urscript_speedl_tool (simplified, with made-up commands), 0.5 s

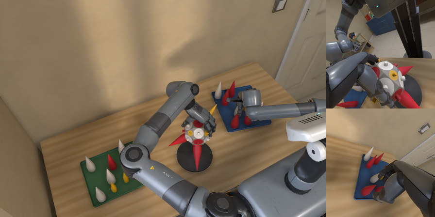R 344 1084 859, -3 100 -3, 23 4 97, 44, tips 17 16 124, 26 77 125, 6 77 124, -13 40 66. L 122 1005 686, -2 100 -1, -95 -1 33, 96, tips 18 18 120, 29 -104 123, 6 -106 125, -17 -99 122. Base. Camera 1253, -2 78 62, 100 3 0

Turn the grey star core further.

right: speedl(in_tool([-0.001, 0.019, 0.009, -0.06, -0.04, -0.04]), a=5)
right: rq_move(138)
right: set_thumb([0.000, 0.000, 0.000])
right: set_index([0.000, 0.000, 0.000])
right: set_middle([0.000, 0.000, 0.000])
right: set_ring([0.000, 0.000, 0.000])
left: speedl(in_tool([0.001, -0.001, -0.002, 0.00, 0.01, -0.06]), a=5)
left: rq_move(11)
left: set_thumb([0.000, 0.000, 0.000])
left: set_index([0.000, 0.000, 0.000])
left: set_middle([-0.002, 0.000, 0.001])
left: set_ring([0.000, -0.003, 0.000])
set_base([0.000, 0.000, 0.000])
